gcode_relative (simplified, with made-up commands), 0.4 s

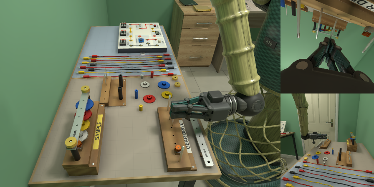R 639 212 103, 100 -4 0, 4 100 1, 2. Camera 817 576 499, -14 -75 -65, -98 18 1

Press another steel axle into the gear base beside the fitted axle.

G91 G1 X0.5 Y-0.3 Z-2.3 A0.0 B0.0 C0.0 S0.0
